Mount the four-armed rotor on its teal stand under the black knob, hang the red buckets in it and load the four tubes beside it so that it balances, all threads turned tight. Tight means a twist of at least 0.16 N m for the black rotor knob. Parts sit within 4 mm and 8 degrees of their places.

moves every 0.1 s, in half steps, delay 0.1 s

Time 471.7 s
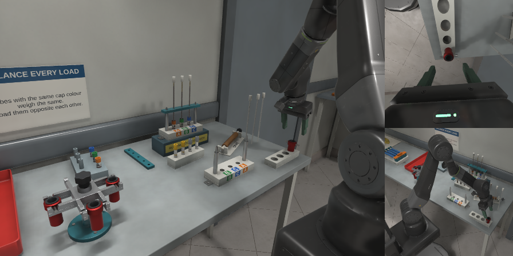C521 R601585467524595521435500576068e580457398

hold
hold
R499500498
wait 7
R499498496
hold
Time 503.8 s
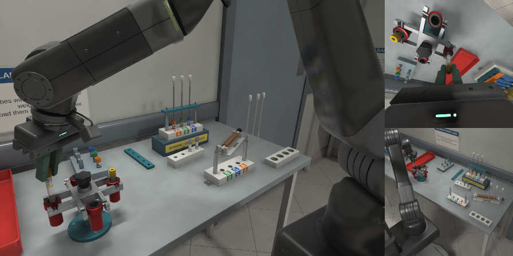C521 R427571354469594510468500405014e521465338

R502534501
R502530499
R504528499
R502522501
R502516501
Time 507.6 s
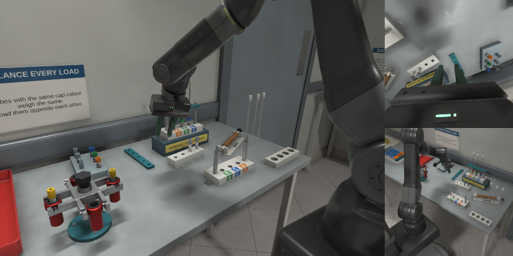C521 R482575430481596523405488472027e542456370

R570504589508534488500
R564506583510532488500
R558508575509530490500
R546516557507522491500
R533526538506516493500
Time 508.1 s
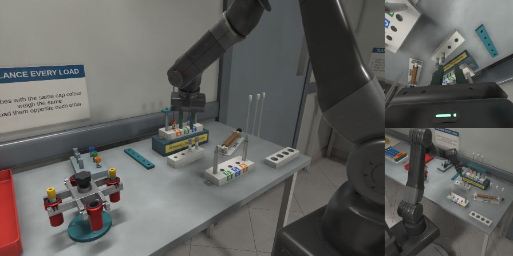C521 R497577450497595531400498498027e542458378

R517526521
R509522507
R502510501
hold
R501500498500502500500
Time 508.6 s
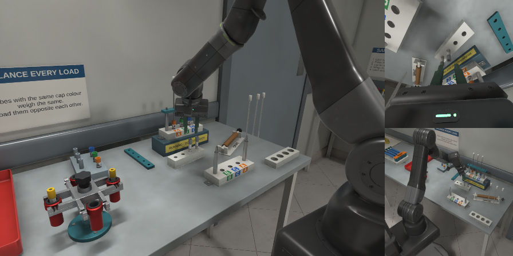C521 R500582454501594534400500503027e539462383

hold
R502498499
hold
hold
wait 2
R501518504
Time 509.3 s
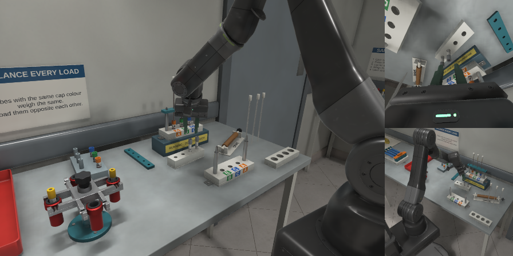C521 R500582454501594533400500504027e539462383

R502540509
R502548509
R501544504
R502534501
R502524499
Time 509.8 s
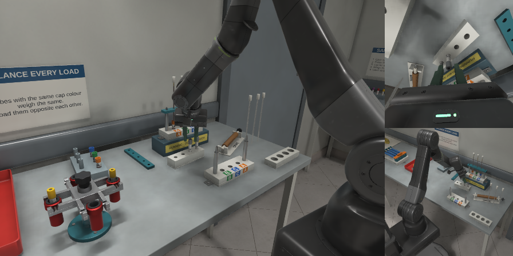C521 R500594456502594533400500504027e534468388

R502510499
hold
hold
R501498498499498502482
hold
R502498501500500500500
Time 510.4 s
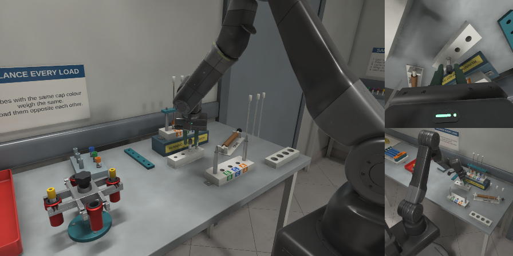C521 R500595456501594533400500503027e534469389

hold
hold
hold
hold
R502498499500500500495
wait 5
R501474498
R499448498
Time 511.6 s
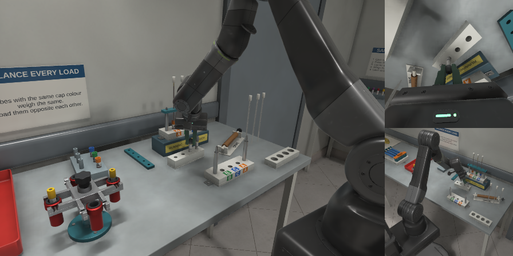C521 R500595456501594533400500503014e534468389

R493422490500496500500
R483410479498492499500
R463420456498482499500
R442444434496474499500
R431468422496468499500
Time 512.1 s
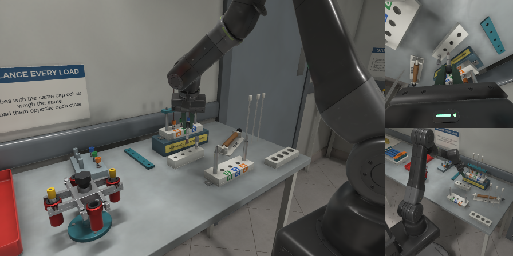C521 R496576451499595532400500496014e541460379

R425482419496466499500
R426490417496466499500
R427490415496466501500
R428490415498464501500
R428490417498464501500
